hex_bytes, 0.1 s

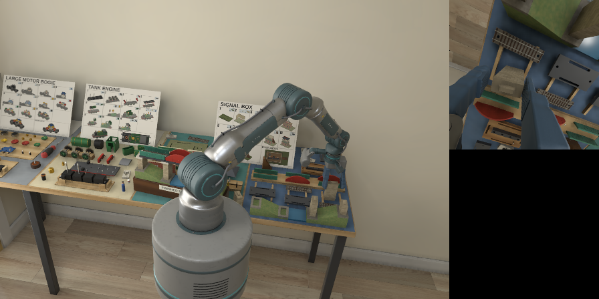R 505 1024 1425, 0 100 -1, -100 0 4, 62. Base. Camera 1102, 3 52 86, 100 -5 0

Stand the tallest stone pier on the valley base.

7FF8047FF7FA7EA800C20800800800
